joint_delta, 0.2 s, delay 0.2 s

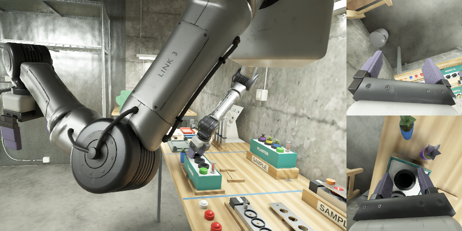R joints 20 61 -83 107 3 -56 -71, 302 -373 972, 38 -19 -91, -44 -90 0, 60. L joints 21 21 -8 104 -151 115 22, 495 294 1194, 8 -7 -99, 10 -99 7, 94. Torso joints 684. Base. Camera -4 612 1345, 40 -90 -18, -91 -41 4

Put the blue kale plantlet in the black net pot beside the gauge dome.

R544541511522574513445492 B500500500
